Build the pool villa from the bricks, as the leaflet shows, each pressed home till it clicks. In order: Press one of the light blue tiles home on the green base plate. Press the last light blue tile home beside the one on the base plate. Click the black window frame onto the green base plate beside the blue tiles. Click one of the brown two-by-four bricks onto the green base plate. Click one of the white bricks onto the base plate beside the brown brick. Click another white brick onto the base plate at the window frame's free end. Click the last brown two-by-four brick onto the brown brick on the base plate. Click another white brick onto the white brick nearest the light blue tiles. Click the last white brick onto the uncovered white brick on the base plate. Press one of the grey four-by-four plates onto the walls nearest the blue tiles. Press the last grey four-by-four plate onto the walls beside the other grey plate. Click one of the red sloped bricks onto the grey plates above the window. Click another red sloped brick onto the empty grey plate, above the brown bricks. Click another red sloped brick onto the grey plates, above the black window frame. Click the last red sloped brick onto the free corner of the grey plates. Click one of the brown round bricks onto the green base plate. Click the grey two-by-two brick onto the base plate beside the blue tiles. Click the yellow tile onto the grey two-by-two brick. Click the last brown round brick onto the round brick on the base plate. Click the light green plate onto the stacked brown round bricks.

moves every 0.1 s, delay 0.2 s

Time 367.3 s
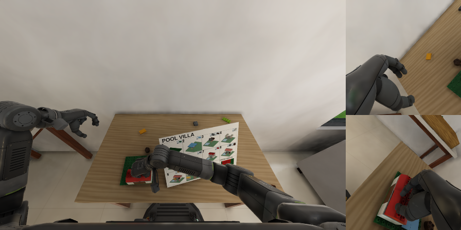C547 R462662291500600501400500495008t515531624i516563625m507543574r490540566l479539560e561624278 L408606324500600501474501403050t515486625i524421625m506421625r490460566l478461559e385610246 E500547

R503514501500500498500t501507498i501494498m500500499r500500499l500500499
R503517500t501514496i502488496m500500497r500500497l501500497
R504517501t501519494i502483494
R504518501499500499500t502520493i503485494m500500497r500500497
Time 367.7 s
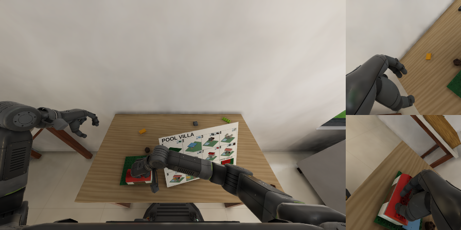C547 R461664291501600501400501495006t516532623i516560624m507544574r490540566l478539559e560624278 L407606324500600501474501403050t515486625i524421625m506421625r490460566l478461559e384610246 E500547

R503518501499500499500i502490496m500500497r500500497l501500497
R502517501499500498500t501510497i501492497m500500497
R503517501499500497500t501508498i500494498m500500497r500500497
R503513501t501507499i500495499m500500497r500500497l500500498
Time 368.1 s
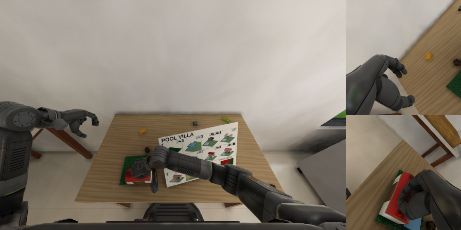C547 R461665291501600501400501495000t516542619i518551621m507544569r490540562l479539555e560624278 L407606324500600501474501403050t515486625i524421625m506421625r490460566l478461559e384610246 E500547

R503506502500500500500t501505500i500497500m500500497l500500498
R502497502500500502500t501502501i500499501m500500497r500501497
R502487502t501500501i500501501m500500497l500501498
R502478501t500498501i499502501m500501498l500501499
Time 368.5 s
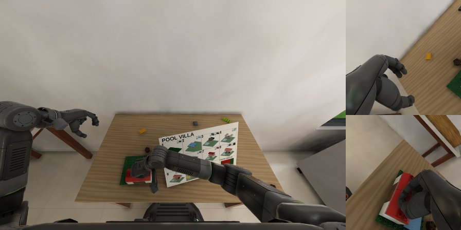C547 R461664291502600501400502495000t516542621i517552622m507544566r490540559l479539553e560624278 L407607324500600501474501403050t515486625i524421625m506421625r490460566l478461559e384610246 E500547

R501473500499500501500t499490503i498509503m499500507r500499506l500499505
R501479499l500499506
hold
Ri500502500m500500502r500500502
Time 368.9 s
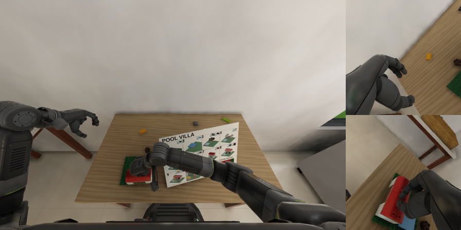C547 R462656291500600500400500495000t515536623i516558625m506544567r490540560l479539554e561622279 L408606324500600501474501403050t515486625i524421625m506421625r490460566l478461559e385610246 E500547

R501499500m500500502r500500502l500500502
Rm500500502
Rt501501500m500500502r500500502 Lt500499500i500501500m500501500
R501493500t500496500i499505500m500500502r500501501 L504502501500503500500
R501484500t500490500i499510500 L509508502500507500500
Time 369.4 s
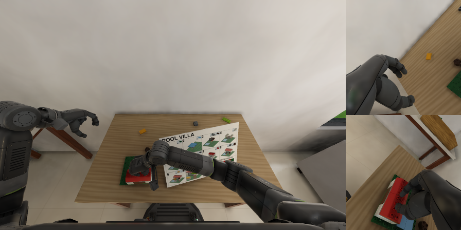C547 R462654291500600500400500495007t515531625i516562626m506544573r490540565l478539559e560622280 L408606324500600501474501403050t515486625i524421625m506421625r490460566l478461559e385609246 E500547

R502471500t500484500i500515500 L514515503500511500500
R504460501500501500500t500487500i500513500 L519521504500515500500
R513457503500504500500 L522524505500518500500
R526461506500507500500 L523524505500519500500
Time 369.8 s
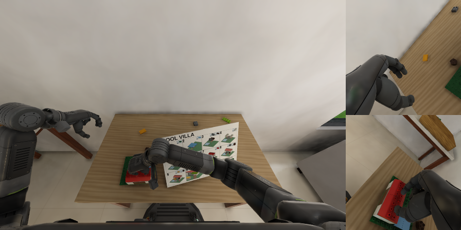C547 R462648291500600500400500495020t515522625i515571626m506544575r490540566l478539559e560620282 L411610324500600500466501406048t515485625i524422625m506422625r490460566l478461559e386611245 E500547

R539470509500511500500 L523523505500518500500
R548479511500514500500 L523523505500518500500
R553486512499515500500 L522524504500519500500
R553489513499515500500 L521524504501518500500
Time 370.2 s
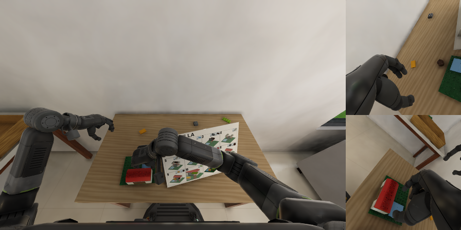C547 R472632293500600501400500505031t515515625i515579626m506544575r490540566l478539559e566617286 L420620326500600500442500418048t515485625i524422625m506422625r490460566l478461559e388613246 E500547

R553489513500516500500 L521524505501518500500
R554489513500516499500 L522524505500519500500e511507511
R553489513500515499500 L522524505500519500500
R553489513500515500500 L522524505500518500500
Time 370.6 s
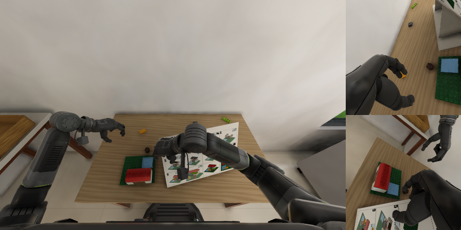C547 R493627298499600500404499527032t515515625i515579626m506544575r490540566l478539559e585615281 L428631328500600500422500437048t515485625i524422625m506422625r490460566l478461559e391615248 E500547

R554488513500516500500 L522524505500518500500
R554489512499516500500 L522523504500518500500
R553489513500516500500 L522524504500518500500
R553489512500516499500e537476470 L521524505501518500500
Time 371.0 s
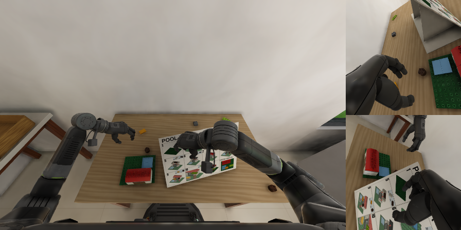C547 R515622304499600500412499548032t515515625i515579626m506544575r490540566l478539559e604609272 L437641331500600500408500460048t515485625i524422625m506422625r490460566l478461559e395617254 E500547

R553489512500516499500e535473469 L521524505501518500500
R553489513500515500500e534468467 L521524505500519500500
R553489513500515500500 L521525504500519500500
R553488513500516500500 L521524505500518500500
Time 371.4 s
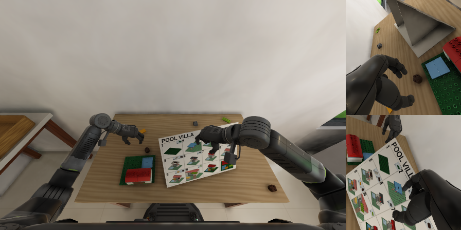C547 R537618309500600500426500567032t515515625i515579626m506544575r490540566l478539559e620599259 L446652333500600500401500486048t515485625i524422625m506422625r490460566l478461559e401619261 E500547

R553488513500516500500 L519525504500517500500
R553489512500516499500 L516523504500514500500
R545491510500514499500 L511518502501510500500
R534492508500510500500e511432484 L505511501501505500500
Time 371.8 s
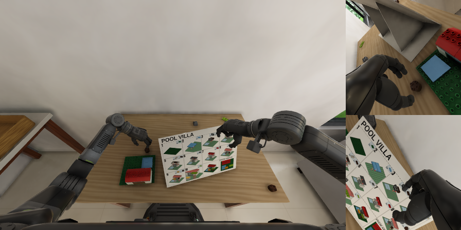C547 R560613315499600500443499582032t515515625i515579626m506544575r490540566l478539559e632581245 L454663335500600500401500513048t515485625i524422625m506422625r490460566l478461559e408619269 E500547

R524493507500507500500e504424494 L501507500500502500500e502500500
R521494506500507500500e498431498 L500506500500501500500e504502501
R526493507500509499500e495448495 L500506500
R531493507500510500500
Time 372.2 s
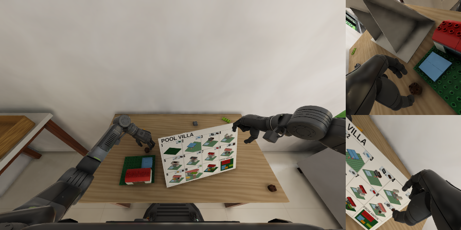C547 R575610318499600500457500590032t515515625i515579626m506544575r490540566l478539559e637553238 L457668335500600500402500522048t515485625i524422625m506422625r490460566l478461559e411619272 E500547

R532492507500509500500
R527493506500508500500
R517496504500505500500
R508498502500503499500
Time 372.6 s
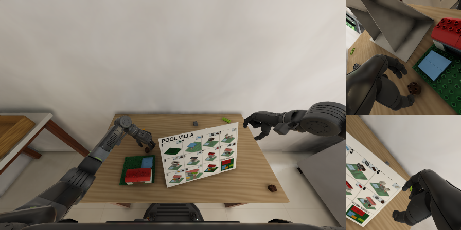C547 R588608322499600500469500595032t515515625i515579626m506544575r490540566l478539559e635535235 L458670335500600500403500523048t515485625i524422625m506422625r490460566l478461559e412620272 E500547

hold
hold
hold
hold
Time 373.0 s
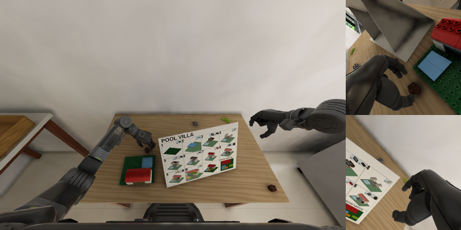C547 R593607323500600500474500597032t515515625i515579626m506544575r490540566l478539559e634533234 L458670335500600500403500523048t515485625i524422625m506422625r490460566l478461559e412620272 E500547

R498499499
R497499499 L499499499
R497499499
hold
L499499500
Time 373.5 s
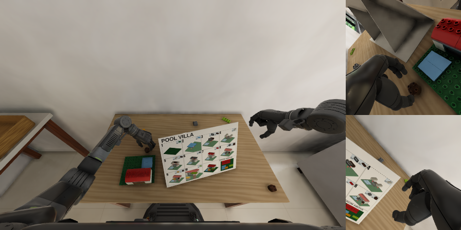C547 R592607323500600500474500597032t515515625i515579626m506544575r490540566l478539559e634533234 L458670335500600500403500523048t515485625i524422625m506422625r490460566l478461559e412620272 E500547

hold
L499502500
L498512500500501499500
L498520500
L498520500
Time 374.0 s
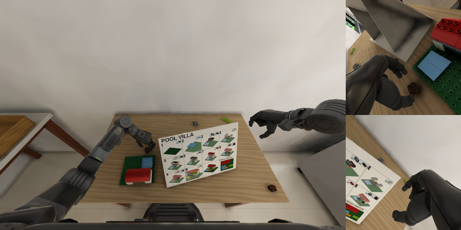C547 R592607323500600500474500597032t515515625i515579626m506544575r490540566l478539559e634533234 L457671335500600500403500523048t515485625i524422625m506422625r490460566l478461559e412620272 E500547

L499515500
L499511499
L499507499
L499503500
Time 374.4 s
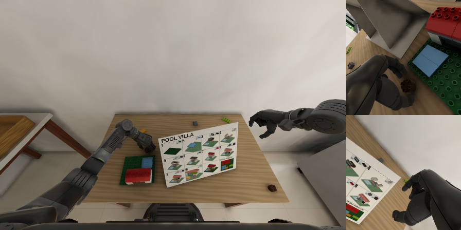C547 R592607322500600500474500597032t515515625i515579626m506544575r490540566l478539559e634533234 L457678335500600500403500523048t515485625i524422625m506422625r490460566l478461559e414621272 E500547

hold
L499500500
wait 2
L499499500t500499500i500501500m500501500
Lt500495500i500505500m500505500
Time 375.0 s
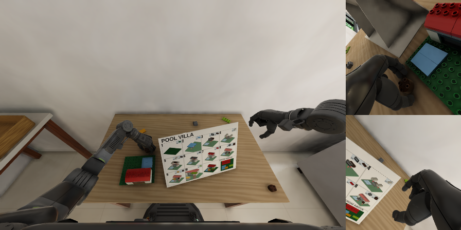C547 R592607323500600500474500597032t515515625i515579626m506544575r490540566l478539559e634533234 L457680335500600500403500523048t515485625i524422625m506422625r490460566l478461559e415621272 E500547

hold
Lt500495500i500504500m500505500
Lt500495500i500504500m500505500
Lt500495500i500504500m500505500
Lt500495500i500504500m500505500
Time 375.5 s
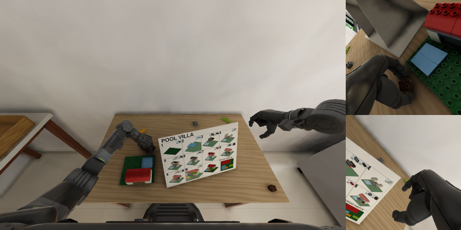C547 R592607323500600500474500597032t515515625i515579626m506544575r490540566l478539559e634533234 L457680335500600500403500523037t515480625i524427625m506427625r490460566l478461559e415621272 E500547

Lt500495500i500504500m500505500
Lt500495500i500504500m500505500
Lt500500499i500504500m500500499
Lt500497499i499500500m500502499
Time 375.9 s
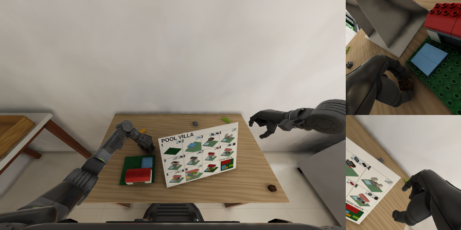C547 R592607323500600500474500597032t515515625i515579626m506544575r490540566l478539559e634533234 L457680335500600500403500523028t515475625i524432625m506432626r490460566l478461559e415621272 E500547

Lt500490497i499502499m500505498r500500499l501500499
Lt501484496i499504499m500507498r500500497l501500497
Li500505499
Lt501487497m500507498r500500497
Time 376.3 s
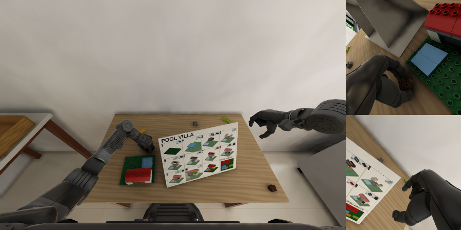C547 R592607323500600500474500597032t515515625i515579626m506544575r490540566l478539559e634533234 L457680335500600500403500523026t515474624i523432625m506433625r490460566l479461559e415621272 E500547

Li499506499r499500497l500500498
Ll500500498
Lr500500497l500499498
hold
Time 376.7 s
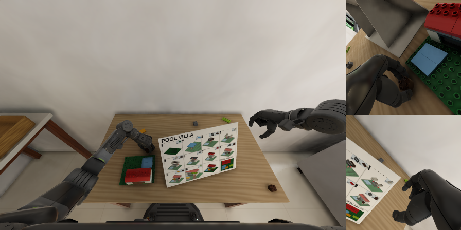C547 R592607323500600500474500597032t515515625i515579626m506544575r490540566l478539559e634533234 L457680335500600500403500523025t516473624i524433625m507433625r490460562l479460556e415621272 E500547

Lr500499497l500499498
L499495500
L499488500
L498479498t500488497r500499498l500499498
L495473496500499500500
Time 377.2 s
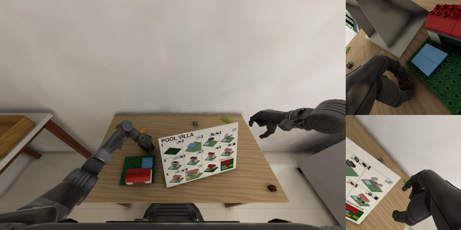C547 R592607322500600500474500597032t515515625i515579626m506544575r490540566l478539559e634533234 L457679335500600500403500523025t516473624i524433625m506433625r490459558l478459553e414621272 E500547

L487475489500496500500
L476481480500492500500r500499499
L468490473499490500500t501487497m499508497
L464496470499489500500t501486497i499507498m499509497
